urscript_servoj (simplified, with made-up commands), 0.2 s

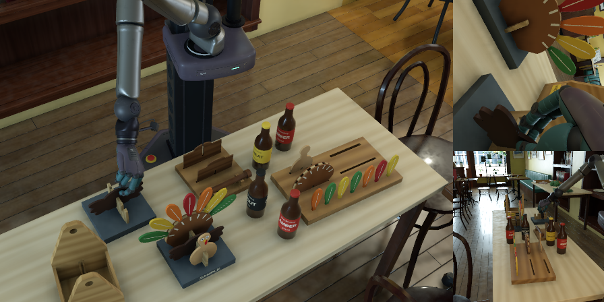R joints 70 51 35 93 10 2 -91, 537 -396 98, 14 -47 -87, 96 26 2, 1, tips 15 38 124, 24 55 125, 6 55 125, -10 43 56, -22 42 51. Torso joints 622. Base. Camera 1608 -523 1401, -63 26 -73, 33 94 5
servoj([1.2166, 0.8872, 0.6126, 1.6284, 0.1818, 0.0280, -1.5910])
rq_move(252)
set_thumb([0.015, 0.038, 0.124])
set_index([0.024, 0.055, 0.125])
set_middle([0.006, 0.055, 0.125])
set_ring([-0.010, 0.043, 0.056])
set_little([-0.022, 0.042, 0.051])
set_torso([0.622])
set_base([0.000, 0.000, 0.0000])

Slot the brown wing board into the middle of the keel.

servoj([1.2086, 0.9080, 0.6057, 1.6271, 0.1792, 0.0056, -1.5891])
rq_move(255)
set_thumb([0.016, 0.051, 0.120])
set_index([0.022, 0.049, 0.123])
set_middle([0.006, 0.048, 0.121])
set_little([-0.021, 0.042, 0.050])
set_base([0.000, 0.000, -0.0001])
